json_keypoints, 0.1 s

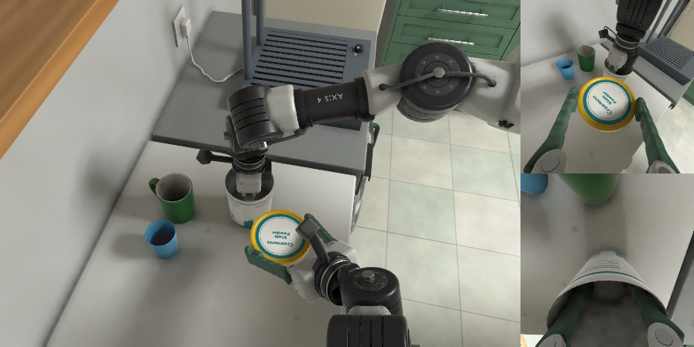R 751 -285 31, 1 0 -100, 21 -98 0, 42. L 654 -139 172, 56 -59 -58, -72 -69 0, 111. Camera 613 241 865, 13 -59 -80, -98 -21 0
{"right": {"points": [749.4, -285.4, 151.1, 744.5, -254.5, 31.2, 757.8, -315.2, 31.1]}, "left": {"points": [586.4, -68.1, 240.9, 606.4, -184.6, 172.0, 701.5, -94.0, 171.5]}}

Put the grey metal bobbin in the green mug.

{"right": {"points": [749.0, -285.5, 142.2, 744.4, -254.6, 22.3, 757.7, -315.3, 22.2]}, "left": {"points": [586.5, -67.8, 240.8, 610.0, -181.1, 172.0, 698.1, -97.1, 171.6]}}
